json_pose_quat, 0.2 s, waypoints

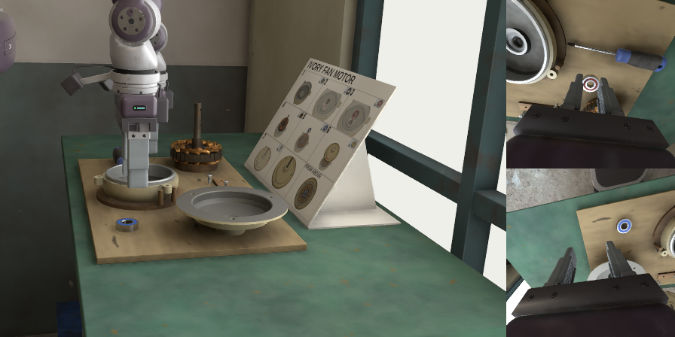R 324 -247 952, 0 0 -100, 0 100 0, 54. L 402 141 896, -1 0 -100, -1 100 0, 28. Base. Camera 199 -1208 1238, 29 92 -27, 96 -29 6
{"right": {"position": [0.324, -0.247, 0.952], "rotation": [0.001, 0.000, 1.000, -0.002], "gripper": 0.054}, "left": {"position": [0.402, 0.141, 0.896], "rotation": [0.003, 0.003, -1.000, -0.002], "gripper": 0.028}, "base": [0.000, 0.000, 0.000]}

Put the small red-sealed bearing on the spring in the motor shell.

{"right": {"position": [0.324, -0.248, 0.952]}, "left": {"position": [0.390, 0.093, 0.913], "rotation": [0.006, 0.003, -1.000, -0.001], "gripper": 0.000}}
